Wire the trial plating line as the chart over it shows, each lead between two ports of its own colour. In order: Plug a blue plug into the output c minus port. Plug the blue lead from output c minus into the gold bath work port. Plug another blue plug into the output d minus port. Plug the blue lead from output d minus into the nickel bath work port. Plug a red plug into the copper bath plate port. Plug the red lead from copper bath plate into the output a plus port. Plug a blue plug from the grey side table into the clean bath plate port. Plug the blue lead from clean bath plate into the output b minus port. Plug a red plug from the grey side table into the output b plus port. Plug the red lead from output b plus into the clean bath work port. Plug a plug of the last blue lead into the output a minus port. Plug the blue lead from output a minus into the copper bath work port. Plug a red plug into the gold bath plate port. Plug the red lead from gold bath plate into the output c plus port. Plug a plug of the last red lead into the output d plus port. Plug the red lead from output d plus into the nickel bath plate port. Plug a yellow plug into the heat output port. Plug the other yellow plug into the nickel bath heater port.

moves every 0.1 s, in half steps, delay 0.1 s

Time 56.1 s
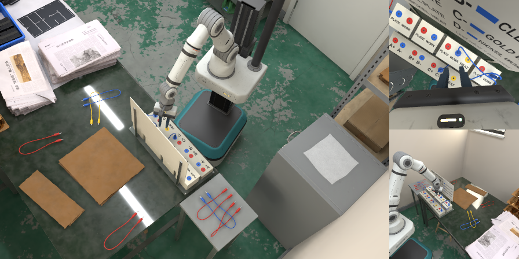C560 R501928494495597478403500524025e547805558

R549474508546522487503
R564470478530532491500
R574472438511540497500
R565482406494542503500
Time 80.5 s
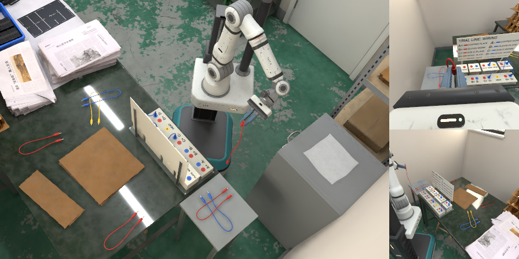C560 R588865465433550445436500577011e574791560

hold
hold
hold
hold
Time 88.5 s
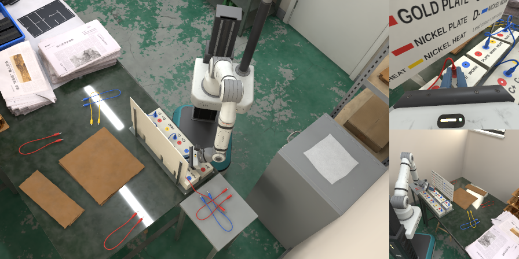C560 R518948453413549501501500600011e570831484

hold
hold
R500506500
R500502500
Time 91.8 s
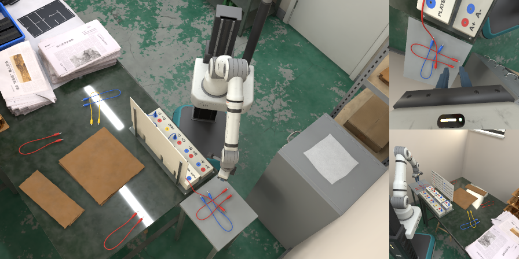C560 R579934423514599493541500591028e570817497

R517560414472522448500
R498572421468522449500
R486582431468520453500
R480588437470518461500
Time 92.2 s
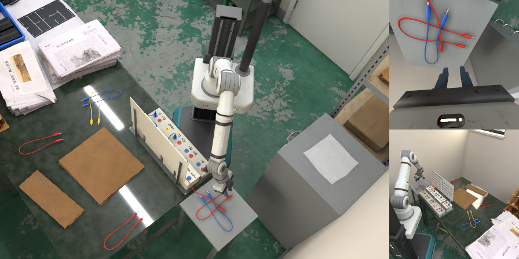C560 R583946406545585472554499584028e562831485

R481584449477514471500
R487570468487508483500
R492546488
R497522497
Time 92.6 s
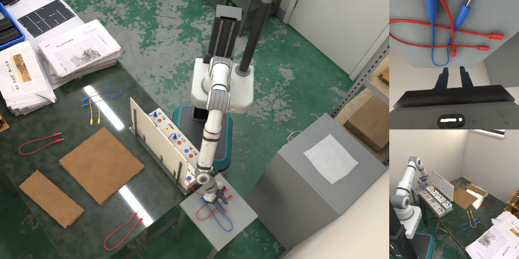C560 R580962398556571458560500580028e556845477

hold
hold
hold
R502512508500506500491
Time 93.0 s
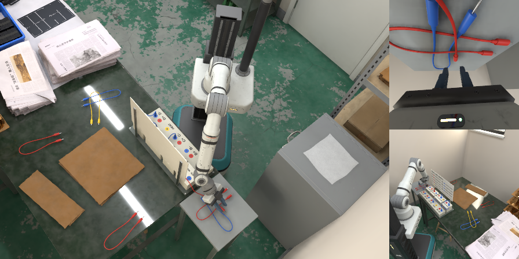C560 R580963397556571458560500580028e556846476

R503526512501512502500
R505534511502512501500
R504530507502508499500
R501524504500504500500
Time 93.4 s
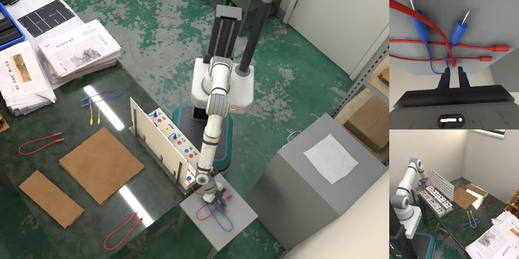C560 R580969399553572454566499575019e557848475

R499518502
hold
R500502500
hold
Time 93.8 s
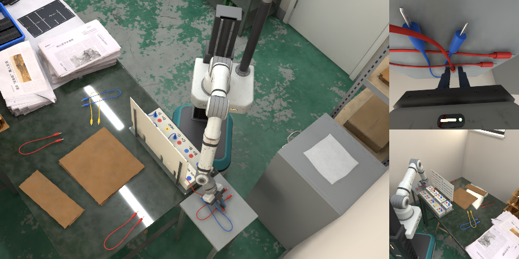C560 R580971400552572454566500575019e557849475

R500502500500502500481
hold
hold
hold
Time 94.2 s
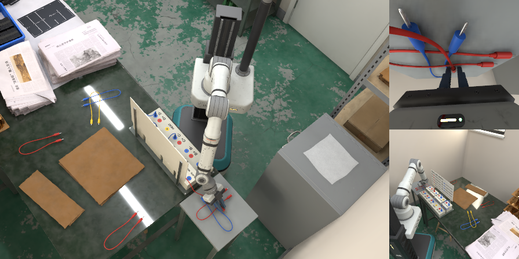C560 R580971399552571453567500574011e557849475

hold
hold
R501498502
R501490502
R501478502
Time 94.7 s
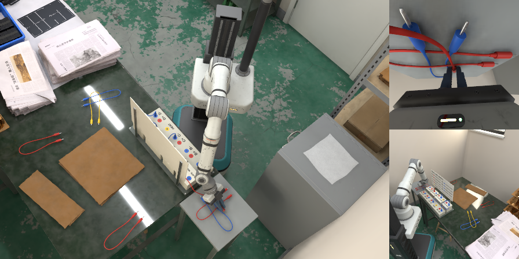C560 R580971400552572453567500574010e557848475

R500466500
R501464502
R500468500
R500478500
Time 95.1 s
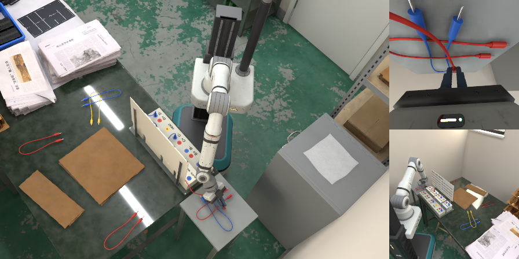C560 R580964400552572453567500574010e558843477

R500488500
hold
hold
hold
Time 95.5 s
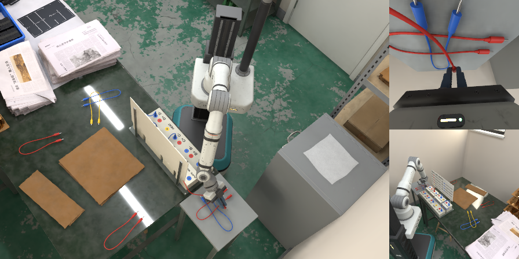C560 R580963400552572453567500574010e558842478

hold
R506486515503496503500
R513472532506492507500
R520458546515484516500
R519456551522476527500
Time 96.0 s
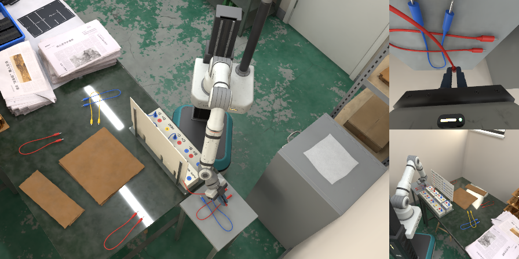C560 R583958405551576460562500578011e560836481

R513456552525470536500
R504460555526468540500
R495462556525466545500
R485466556522466546500
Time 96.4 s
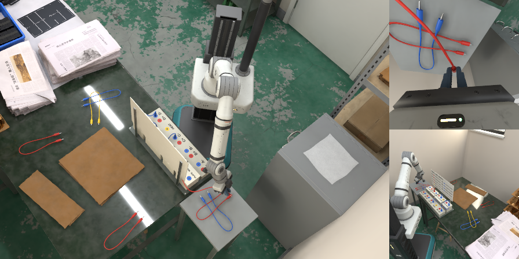C560 R584949416534593484544500590011e567826489

R475470557520466548500
R467474558518466549500
R461478553515466550500
R454484551510466549500
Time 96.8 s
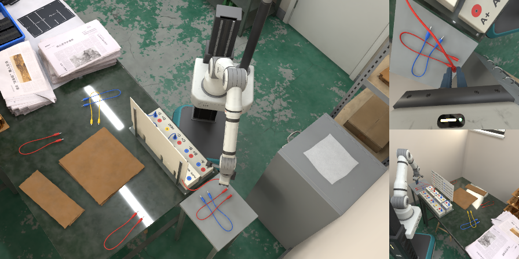C560 R578944427503600499521500598011e574820494

R450486550508466550500
R450488550504466551500
R449490548502466551500
R449490548498466551500
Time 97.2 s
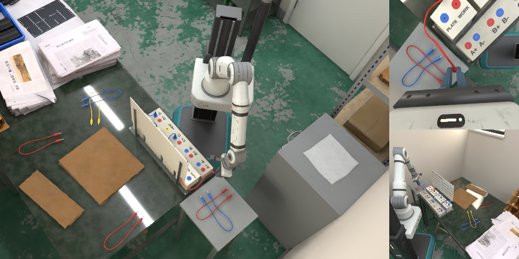C560 R568942437469595499497500600011e579816499

R449492546496466551500
R449498546494466550500
R453514541491468548500
R461532532489472541500
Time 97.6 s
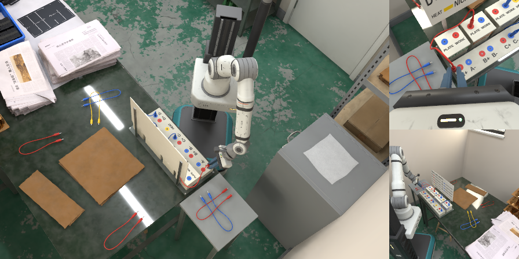C560 R557942446441579485474499597011e583814502

R478544517491482526500
R493546506497492511500
R501530502
hold
